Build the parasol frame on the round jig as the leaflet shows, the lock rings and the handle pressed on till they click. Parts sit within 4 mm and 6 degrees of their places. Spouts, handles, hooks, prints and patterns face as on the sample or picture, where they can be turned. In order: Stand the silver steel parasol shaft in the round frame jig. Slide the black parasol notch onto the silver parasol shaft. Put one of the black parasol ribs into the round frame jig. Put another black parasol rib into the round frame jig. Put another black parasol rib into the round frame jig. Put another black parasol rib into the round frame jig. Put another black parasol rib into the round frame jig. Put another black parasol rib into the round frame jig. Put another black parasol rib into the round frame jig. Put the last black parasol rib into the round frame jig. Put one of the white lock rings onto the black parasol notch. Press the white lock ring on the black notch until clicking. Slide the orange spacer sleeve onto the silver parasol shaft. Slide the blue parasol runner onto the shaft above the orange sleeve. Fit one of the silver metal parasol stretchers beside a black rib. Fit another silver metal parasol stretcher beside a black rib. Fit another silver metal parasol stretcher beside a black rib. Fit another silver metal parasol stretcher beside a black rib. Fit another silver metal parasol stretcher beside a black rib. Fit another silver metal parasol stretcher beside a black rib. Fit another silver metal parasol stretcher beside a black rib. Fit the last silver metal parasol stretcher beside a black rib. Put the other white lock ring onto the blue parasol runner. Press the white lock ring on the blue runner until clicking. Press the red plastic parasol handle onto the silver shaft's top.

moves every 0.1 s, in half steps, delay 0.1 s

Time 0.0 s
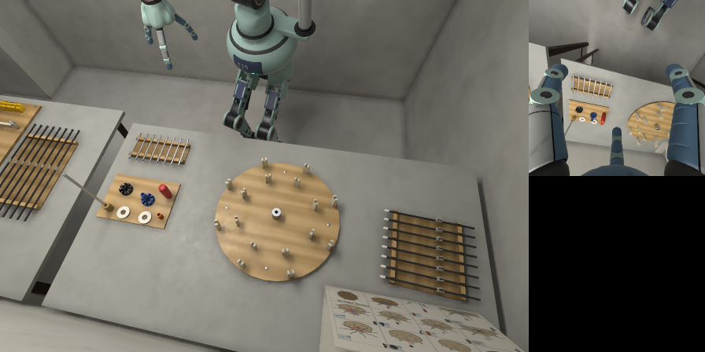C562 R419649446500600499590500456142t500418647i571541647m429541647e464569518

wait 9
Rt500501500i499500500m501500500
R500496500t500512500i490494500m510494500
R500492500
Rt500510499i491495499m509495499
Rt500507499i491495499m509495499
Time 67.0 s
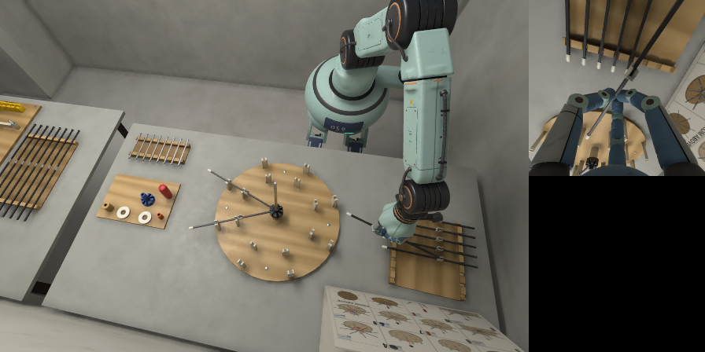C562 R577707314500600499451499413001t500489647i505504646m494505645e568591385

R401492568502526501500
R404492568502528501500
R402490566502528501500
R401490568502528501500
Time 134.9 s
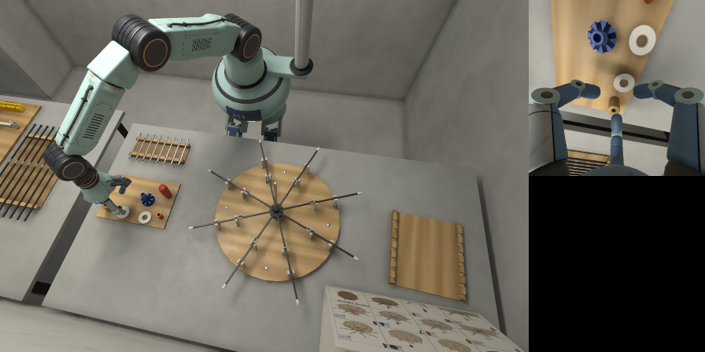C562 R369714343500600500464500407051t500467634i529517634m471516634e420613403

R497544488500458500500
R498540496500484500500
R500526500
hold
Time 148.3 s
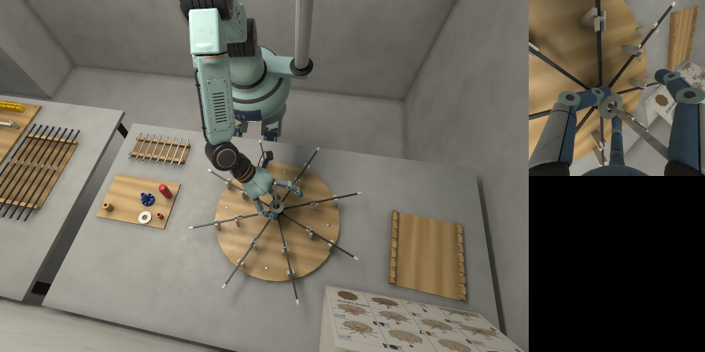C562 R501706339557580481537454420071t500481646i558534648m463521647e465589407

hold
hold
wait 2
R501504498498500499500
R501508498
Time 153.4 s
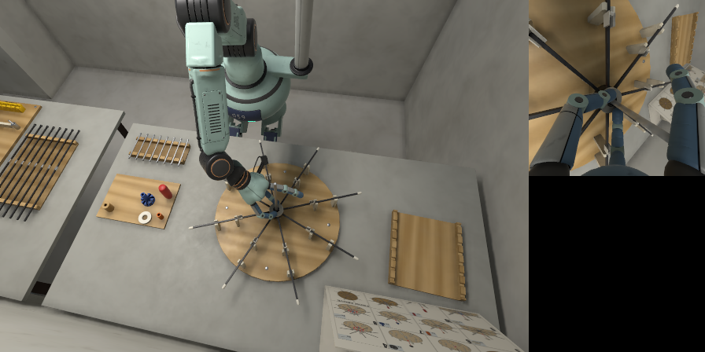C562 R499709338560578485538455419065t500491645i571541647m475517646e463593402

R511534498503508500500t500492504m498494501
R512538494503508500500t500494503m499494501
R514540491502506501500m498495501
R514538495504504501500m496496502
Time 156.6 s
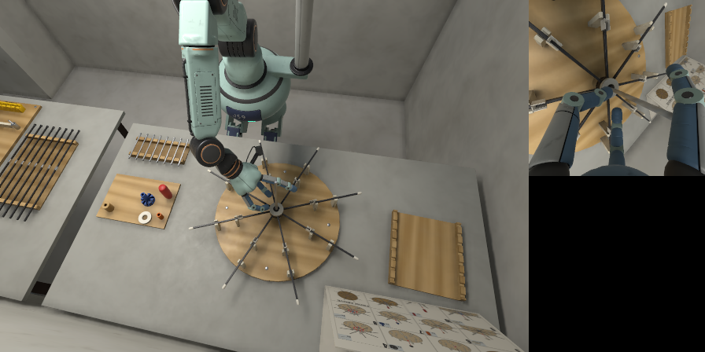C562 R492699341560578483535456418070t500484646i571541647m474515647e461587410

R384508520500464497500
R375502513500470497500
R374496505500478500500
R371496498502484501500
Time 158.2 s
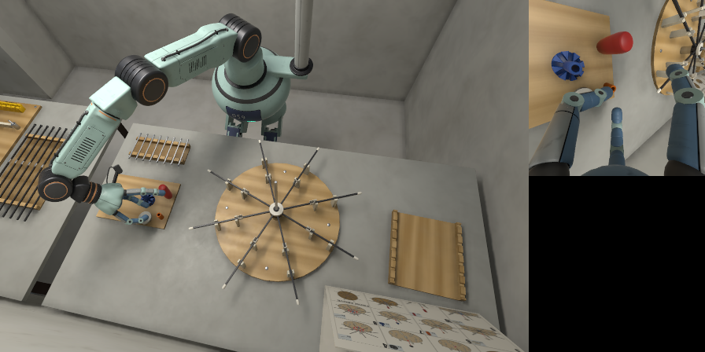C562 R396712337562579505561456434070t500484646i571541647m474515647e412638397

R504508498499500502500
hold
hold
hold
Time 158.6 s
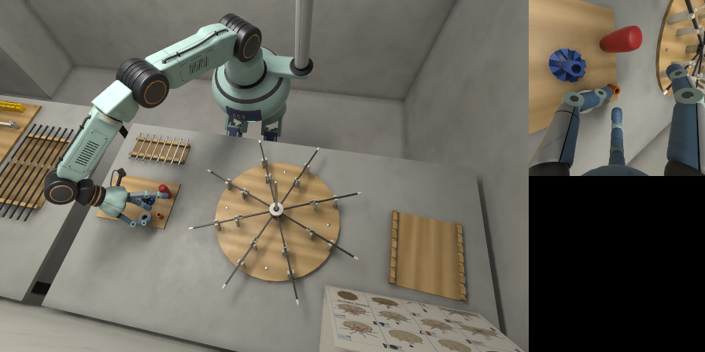C562 R396715337561579504561456434070t500484646i571541647m474515647e412638396

R506506502
R513514502500502500500
R520524503
R524532501
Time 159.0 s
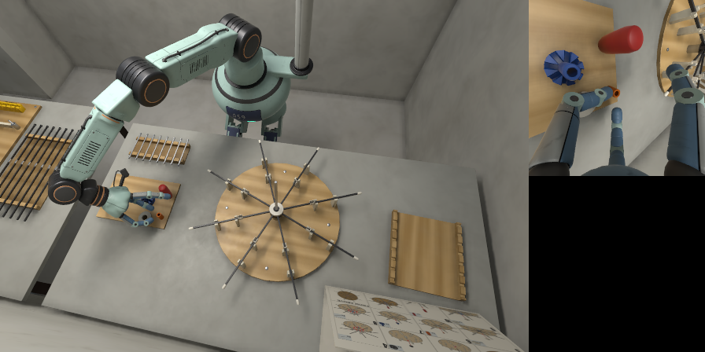C562 R398718337561579503561456434070t500484646i571541647m474515647e412637396

R520528500
R513518502
R506508502499500502500
hold
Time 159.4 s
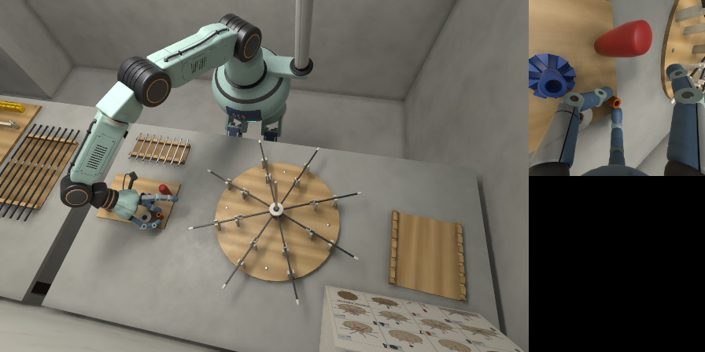C562 R402723337561579503561456434070t500484646i571541647m474515647e414636395

hold
hold
Rt500504501m503498501
hold
Rt500505500m504498500
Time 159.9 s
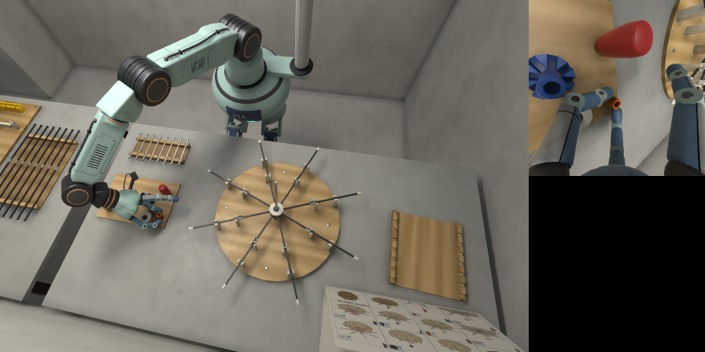C562 R402723337561579503561456434067t500486647i571541647m475514647e414636395

Rt500507498m505497499
Rm505497499
hold
Rt500503499m505497499
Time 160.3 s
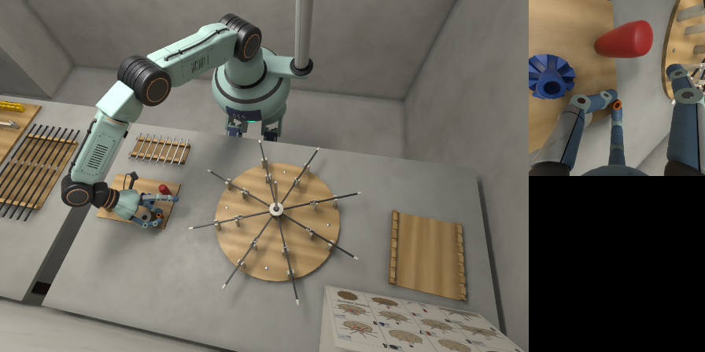C562 R402723337561579503561456434060t500493646i571541647m479512647e414636395

Rt500504499
Rm506496498
Rm506494497
hold
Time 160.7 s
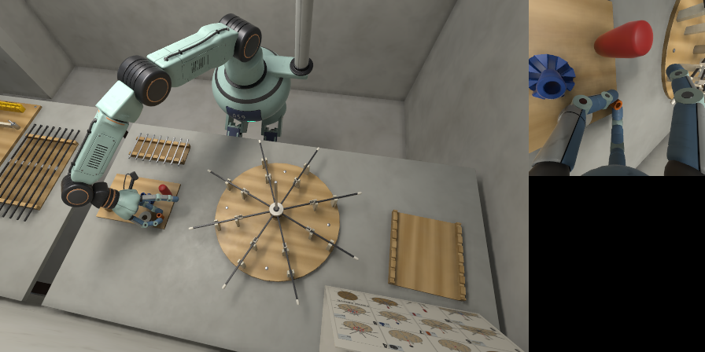C562 R402723337561579503561456434059t500494646i571541647m480513648e414636395

Rt500502499m505493497
R500496500
R500476500
R506452499
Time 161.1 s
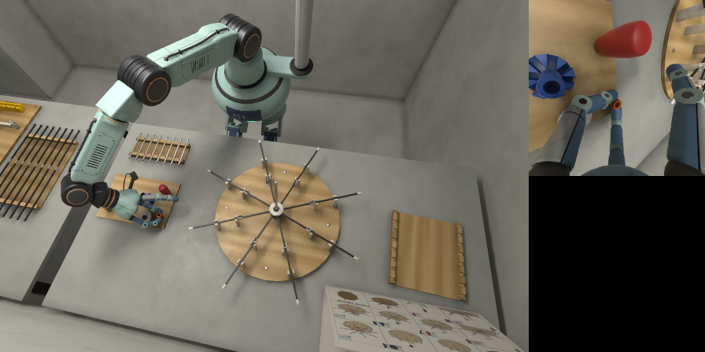C562 R402722337561579503561456434059t500493647i571541647m480511647e414635395

R527428501
R554414501500498500500
R582418502500496500500
R597430501501496498500
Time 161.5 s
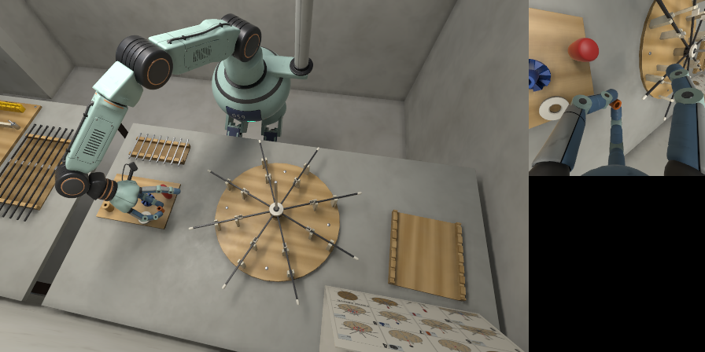C562 R410706337560580503561456435059t500493647i571541647m479511647e419623397

R602434502501496498500
R604436501501496498500
R606436502501496498500
R603436503500496500500
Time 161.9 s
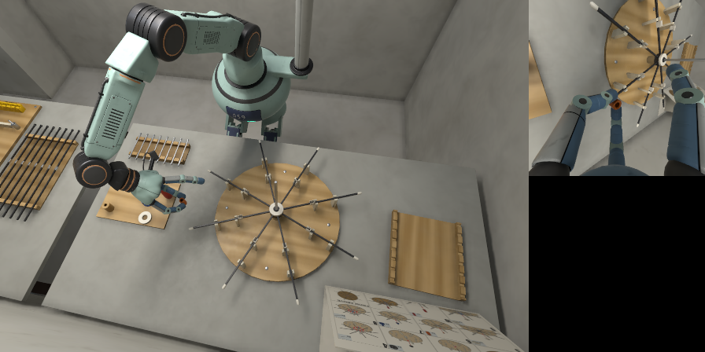C562 R433692338561579505563456436059t500493647i571541647m479511647e433605401

R604436501500496500500
R604436501501496498500
R603438500501496498500
R606436500501496498500
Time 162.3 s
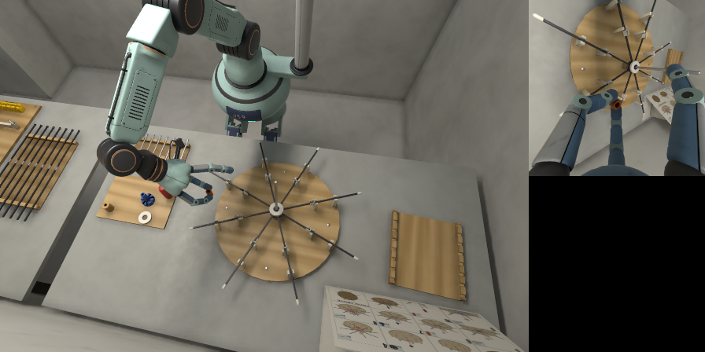C562 R456678338560580507565456438059t500493647i571541647m479511647e446593406

R606436502501496498500
R604436501498496499500
R603438503498496499500
R603440503501496498500
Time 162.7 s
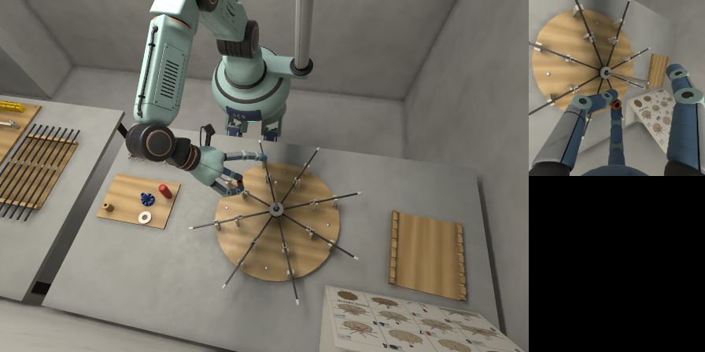C562 R479664338560580508567456440059t500493647i571541647m479511647e456586412

R593452500501496498500
R576468500
R548496499500498497500
R522520501
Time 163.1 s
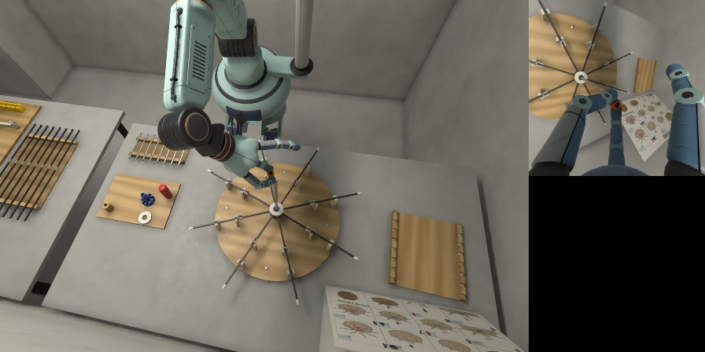C562 R498655338560579510568456441059t500493647i571541647m479511647e463583415

R506520499
R500506500500500500500
hold
R500500500
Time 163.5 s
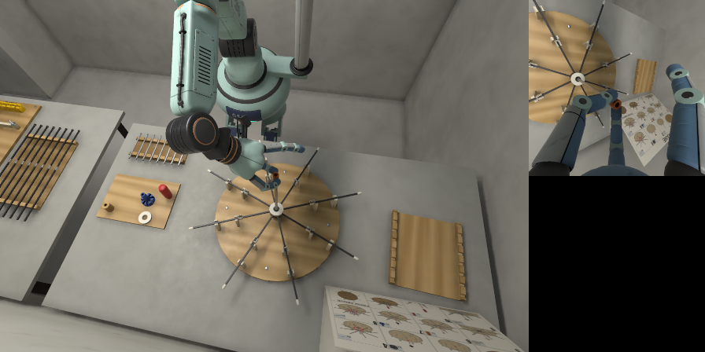C562 R499658338560579511568456441059t500493647i571541647m479511647e464583415

hold
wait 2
R499508502493500500500
R499516502486500499500
R499518502487500500500
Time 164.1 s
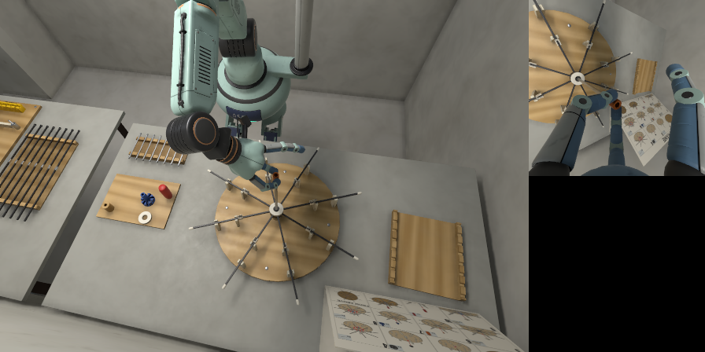C562 R499659339560579509568455442059t500493647i571541647m479511647e464583415

R499520502
R500522500
R500524500
R500530500
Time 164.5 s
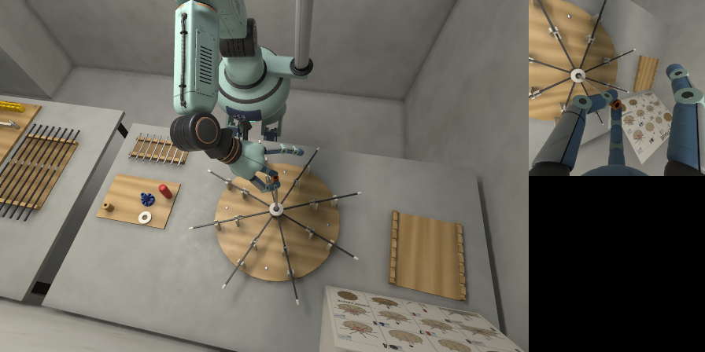C562 R499663339560580505568452445059t500493647i571541647m479511647e464582416

R500540500
R498560499498500499500
R498580499
R498590499500500500500
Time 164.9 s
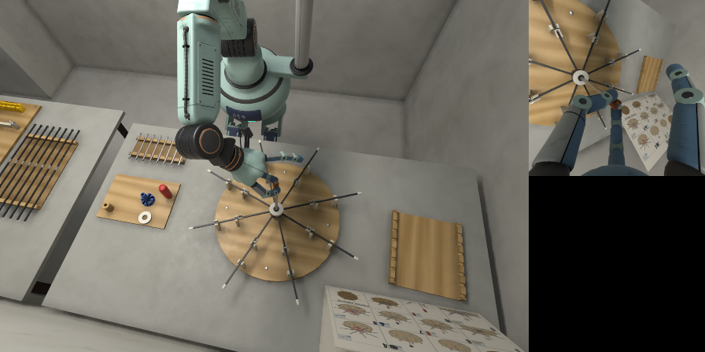C562 R499670339560580505568451445059t500493647i571541647m479511647e464584413

R498590499
R498588499
R500584500
R500570500
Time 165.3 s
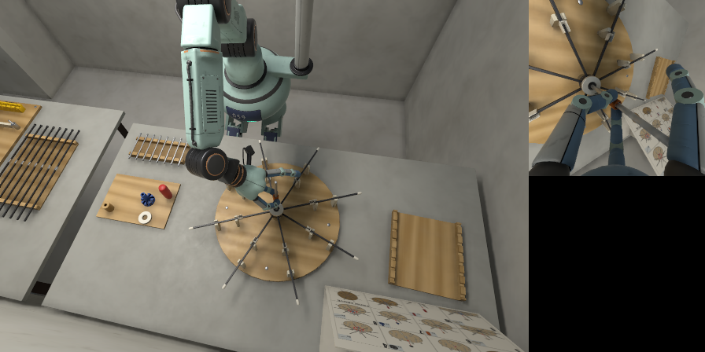C562 R499689338561579505568451445059t500493647i571541647m479511647e463591405

R498550499
R500534500
R500522500
R500510500
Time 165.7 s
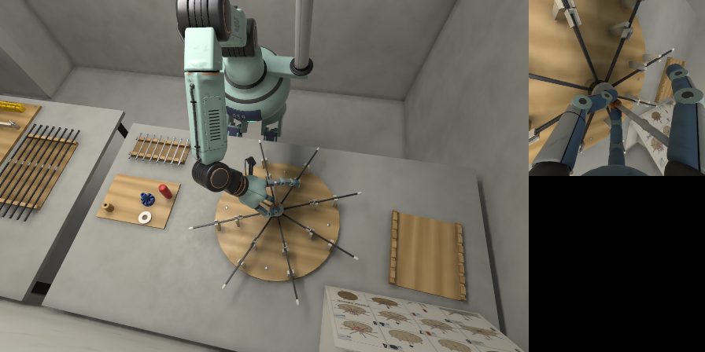C562 R499704338561579505568451445059t500493647i571541647m479511647e463596399

hold
hold
hold
Rt500496500m497502500
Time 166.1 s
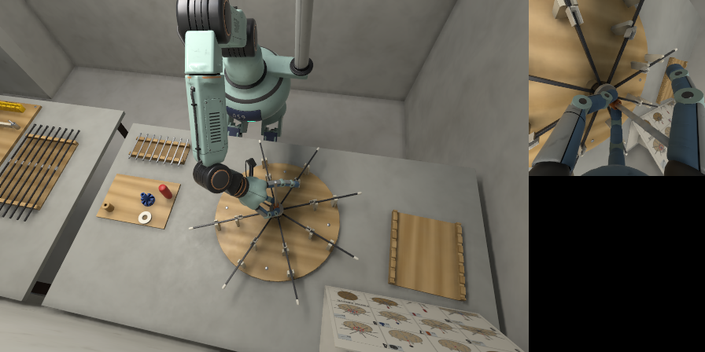C562 R499705338561579505568451445059t500493647i571541647m479511647e463597399

Rm497502499
Rt500496499
Rt500496499m496502500
Rt500495500m497502500
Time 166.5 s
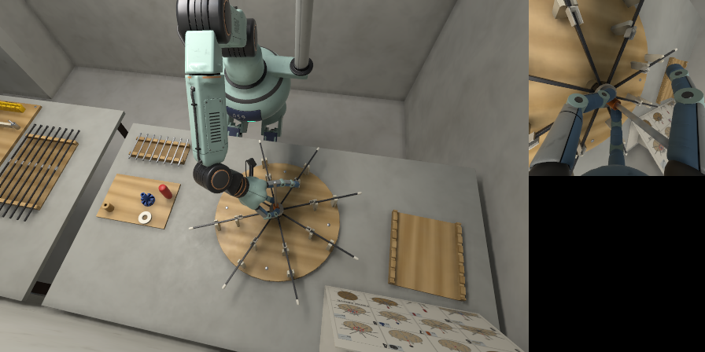C562 R499705338560580505568451445064t500489646i571541647m477512646e463597399

Rm498502500
Rt500498501
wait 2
R486480499
R464462498
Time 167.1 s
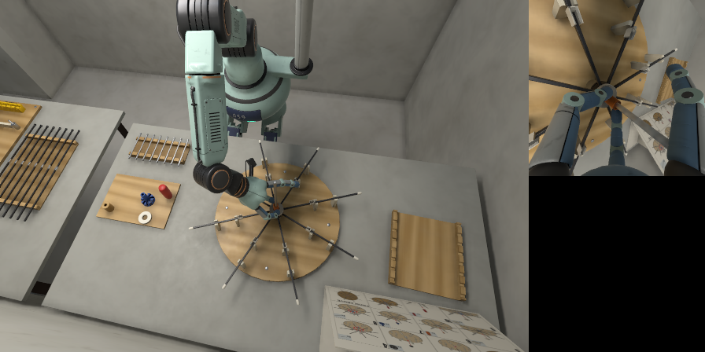C562 R499705338560580505568451445069t500484647i571541647m474514647e463597399

R430456503502504501500
R404464508503508500500
R385478513503512500500
R378496515502512501500
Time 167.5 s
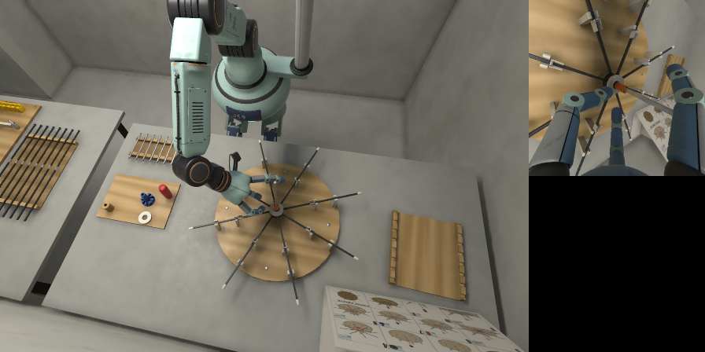C562 R485697339561580503566452443069t500484647i571541647m474515647e457593403

R378504518502512501500
R378506518503514500500
R377508520504514501500
R377508520503514502500
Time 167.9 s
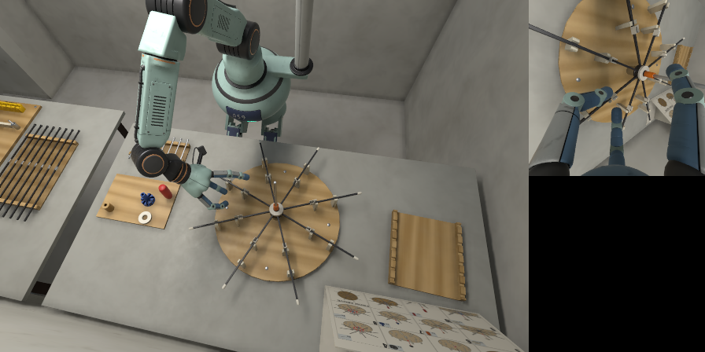C562 R458697343561579498560452436069t500484647i571541647m474515647e446593406

R377508520502514501500
R376508519502514501500
R378508518503514500500
R378508518503514500500
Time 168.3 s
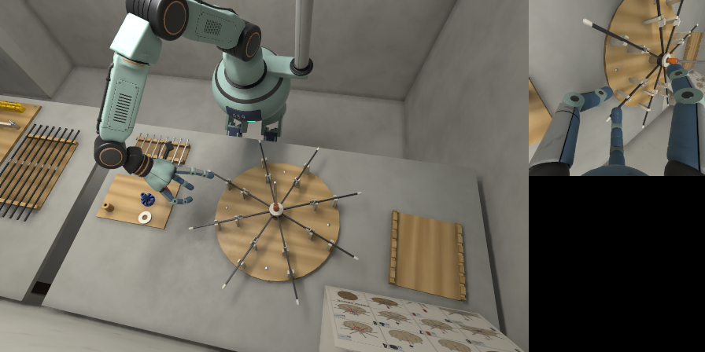C562 R431699347560580493553454429069t500484647i571541647m474515647e434597408

R378508518503514500500
R378508518503514500500
R378508518503514500500
R386512519503512500500
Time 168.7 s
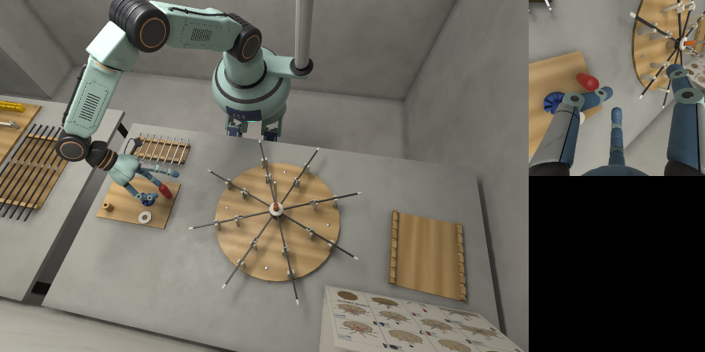C562 R404700351560579488544455423069t500484647i571541647m474515647e420606409

R405522516501512498500
R436530509500510500500
R473536502
R501536498
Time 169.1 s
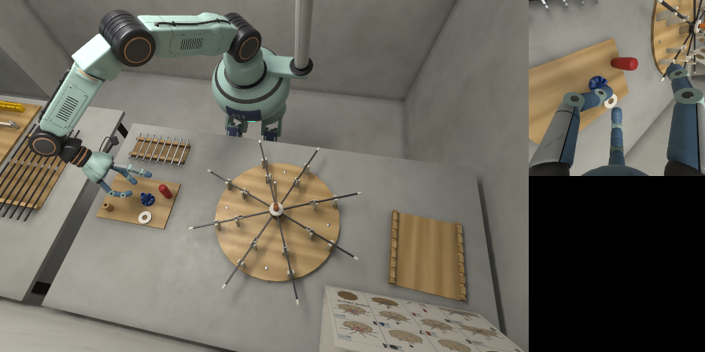C562 R384704354560579485538455419069t500484647i571541647m474515647e408617411

R510522497
R504508498
hold
hold
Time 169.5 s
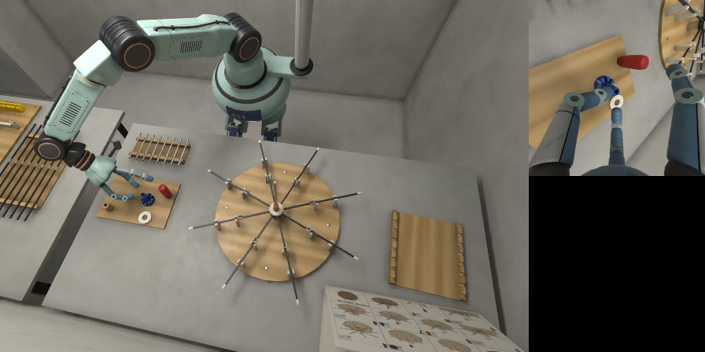C562 R383709354559579484537456418069t500484647i571541647m474515647e407619410

hold
R506508499
R511516498501502498500
R518526496
R522530494
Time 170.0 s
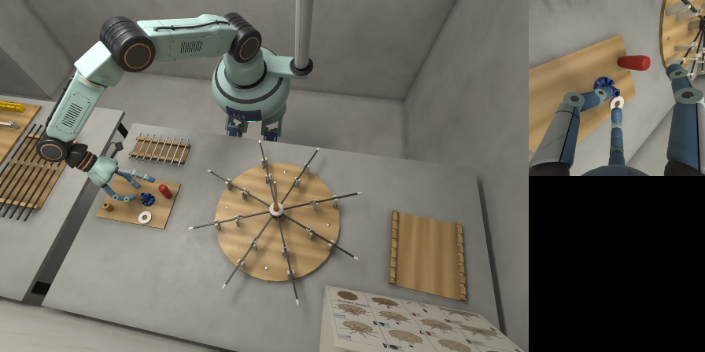C562 R384711354559579484536456418069t500484647i571541647m474515647e407619410

R519526494502500501500
R512518497
hold
R503502500
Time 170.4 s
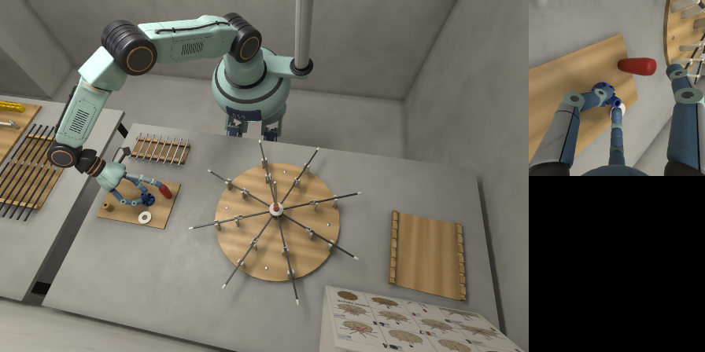C562 R388717353559579484536457418069t500484647i571541647m474515647e408620408

hold
hold
Rt500505500m503498501
hold
Rt500505500m504498501
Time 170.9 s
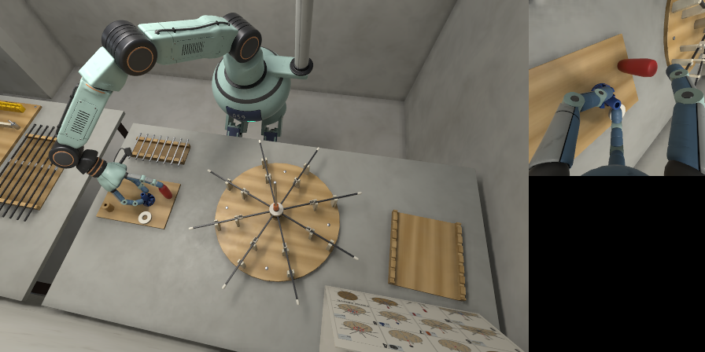C562 R389717353559579484536457418068t500485647i571541647m475514647e409620408

Rt500506499m505498500
Rm505498499
Rm504498499
Rt500504498m506496498
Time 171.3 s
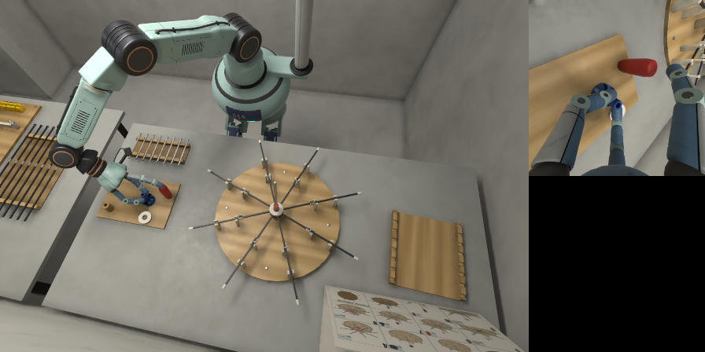C562 R389717353559579484536457418061t500492646i571541647m479512648e409620408

Rt500504498m506495497
Rt500504498m506495497
Rm506494497
hold
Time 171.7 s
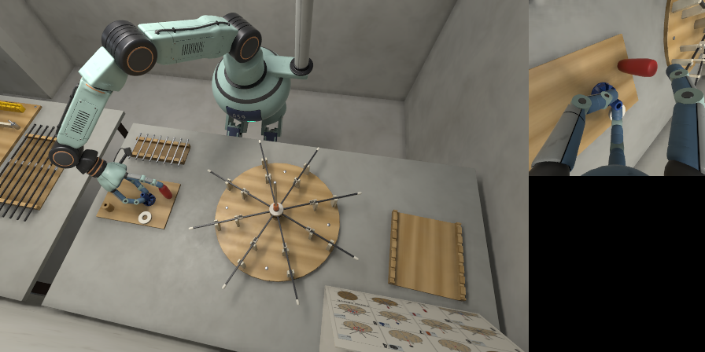C562 R389717353559579484536457418059t500493646i571541647m480512647e409620408

hold
R500476500
R505450496
R525428487500498500500
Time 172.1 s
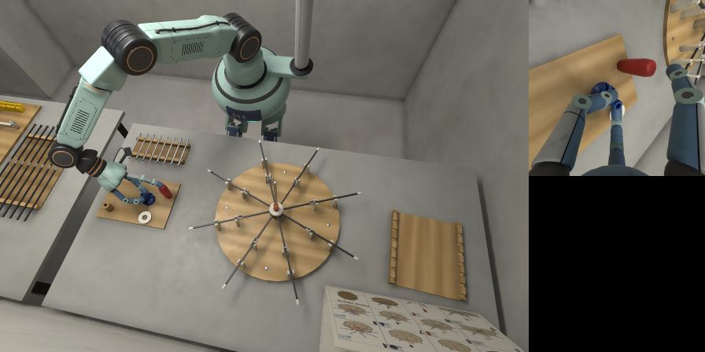C562 R389715353559579484536457418059t500493646i571541647m480511647e409619408

R548418473500496500500
R573422467499492502500
R592432464499490502500
R603442470499488502500
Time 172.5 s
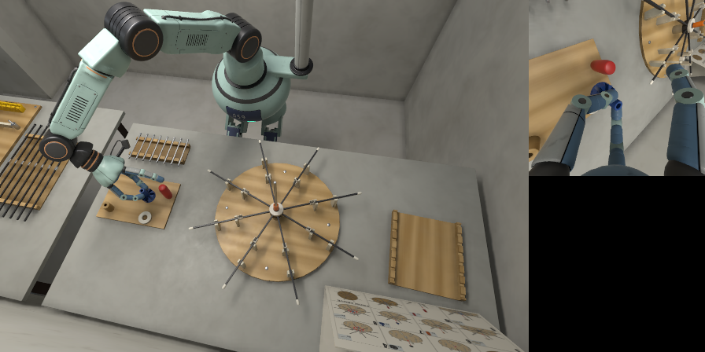C562 R398699348559580486539456419059t500493646i571541647m480511647e418608409

R607448478500486500500
R611450486499484502500
R612452492500482503500
R610452498502480501500
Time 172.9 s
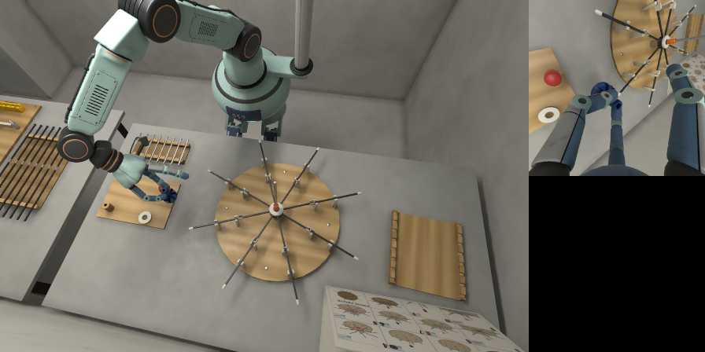C562 R422687343559581491548457424059t500493646i571541647m480511647e432597409

R612450497500478500500
R611450499500478500500
R610450500500476500500
R608448499500476500500
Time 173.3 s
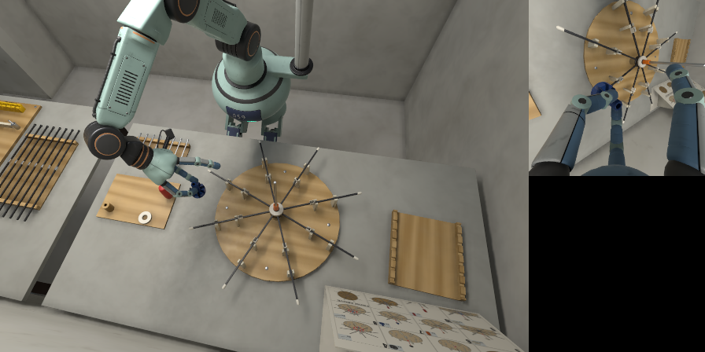C562 R446676342558582500560458432059t500493646i571541647m480511647e445588412

R608446496501476498500
R606444495501476498500
R606442492501476498500
R603438490502476497500
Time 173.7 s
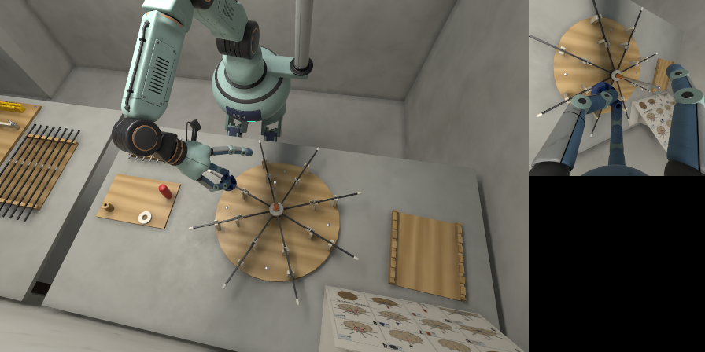C562 R467666342557582510570458442059t500493646i571541647m480511647e455585414

R601438486501476496500
R592446484501478496500
R576462485501482496500
R550490490501488496500
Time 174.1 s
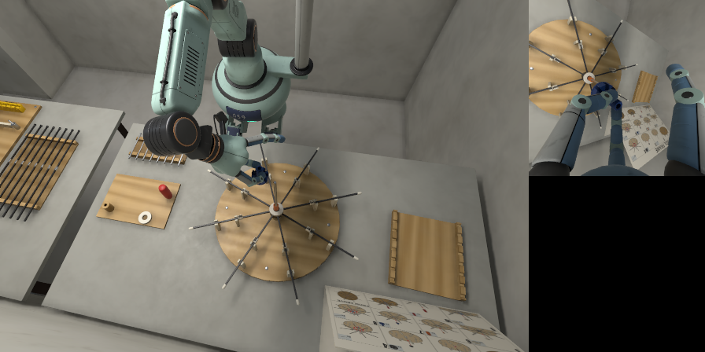C562 R491652340555581522580458457059t500493646i571541647m480511647e463586411

R524516495
R507516498
R501506498
hold
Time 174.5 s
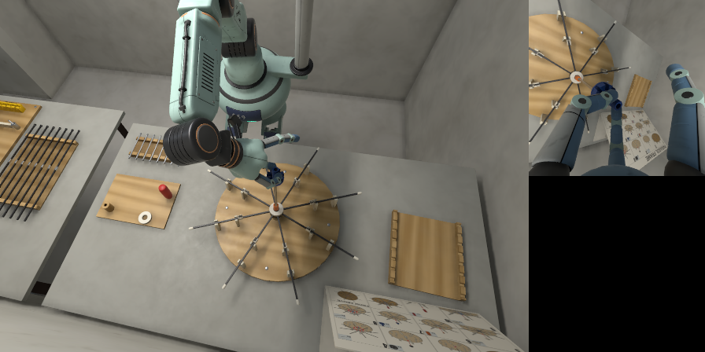C562 R499652338555580526581457461059t500493646i571541647m480511647e465588408

hold
hold
R497506500495490496500
R494512501491478496500
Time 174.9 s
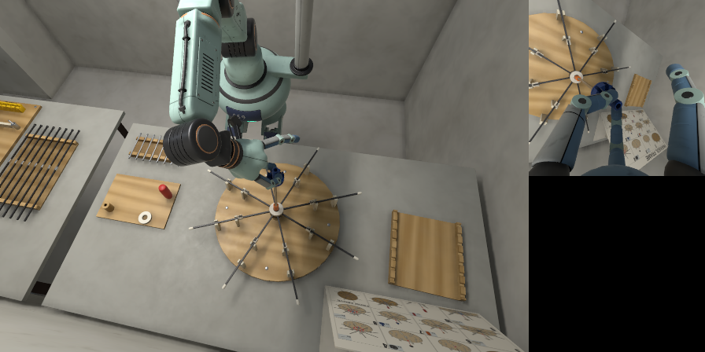C562 R499652338555580525581456462059t500493646i571541647m480511647e465588408

R494516501488476496500
R494518501490478497500
R497518500494488498500
R500520500498496499500
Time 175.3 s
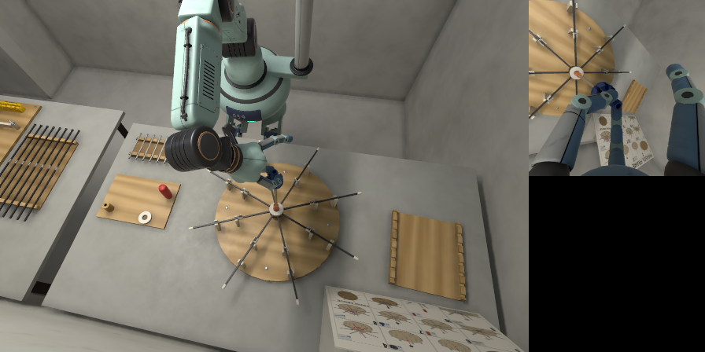C562 R497656339553580528585451479059t500493646i571541647m480511647e465589406

R500522500
R500526500
R498544499
R498564499
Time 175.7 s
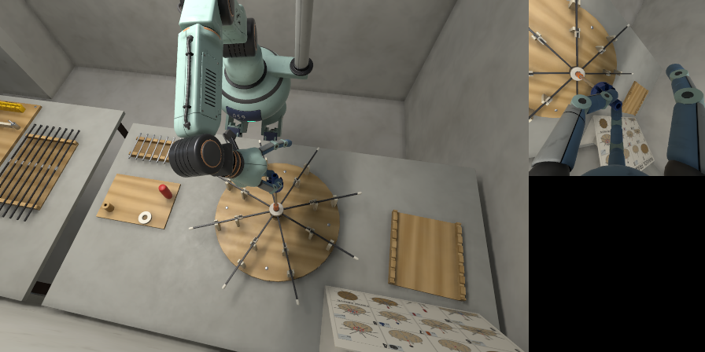C562 R498661338553580528585451480059t500493646i571541647m480511647e465590405

R500578500
R501584498
R500584500
R500580500
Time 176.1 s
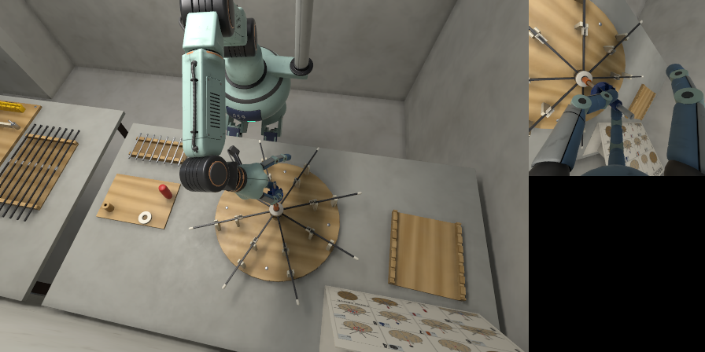C562 R497679338553580529585451480059t500493646i571541647m480511647e465594401

R500562500
R500544497
R500528500
R500518500
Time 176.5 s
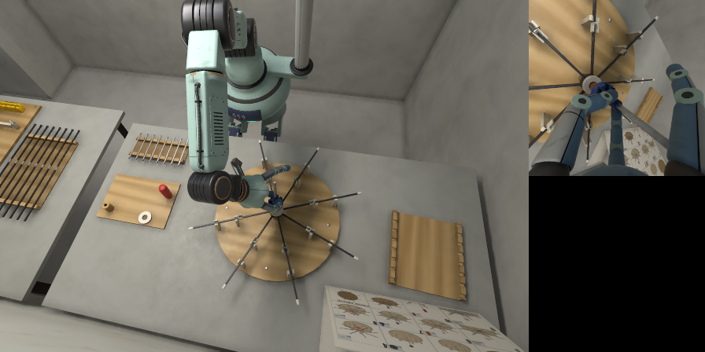C562 R497691338553580529585451480059t500493646i571541647m480511647e465599397

R500508500
hold
hold
hold
Rt500496500m497502500
